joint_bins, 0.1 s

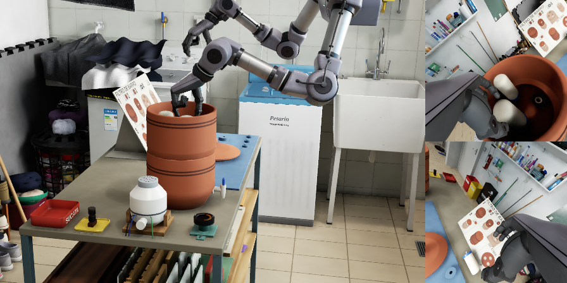R joints 17 27 112 38 -90 -7, 530 -349 385, 0 0 -100, 94 35 0, 66, tips 15 6 125, 24 87 126, 5 87 126, -11 40 66, -27 38 59. L joints 9 24 108 33 -79 -9, 512 351 303, -1 0 -100, -95 31 1, 33, tips 15 -13 124, 23 -79 126, 5 -43 69, -11 -41 60, -27 -38 55. Torso joints 743. Base. Camera 344 2094 754, 5 -96 -29, -100 -5 2

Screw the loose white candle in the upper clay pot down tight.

128 128 128 128 128 128 175 128 128 128 128 128 128 128 128 128 128 128 128 128 128 128 129 112 127 88 124 161 89 128 128 128 128 128 128 128 128 129 128 128 128 128 128 129 128 128 128 128
